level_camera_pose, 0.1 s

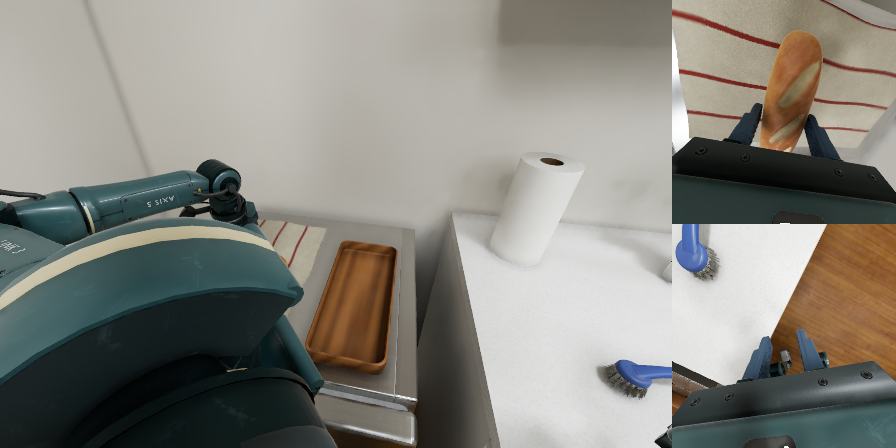R 367 401 95, 21 97 12, 47 1 -88, 35. L -202 441 524, 4 99 15, 23 -16 96, 59. Base. Head 58 34. Camera 1373, 0 56 83, 100 0 0
R592600274521597512547501412035 L450610381504599515523484596059 B500500500 E500500

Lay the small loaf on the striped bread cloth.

L447618381503599515523485596057 E499500
